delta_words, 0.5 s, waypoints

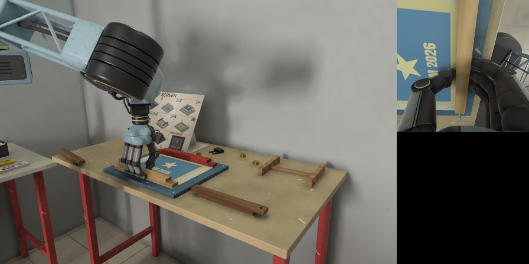R -213 392 992, -1 100 -3, -61 -3 -79, 24, tips 0 -25 175, 30 23 178, 0 22 178, -30 22 178. Camera 433, -1 25 97, 100 2 0

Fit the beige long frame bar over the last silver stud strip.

R right 0 tipaway 0 open 2t500499500i500501500m500501500r500501500
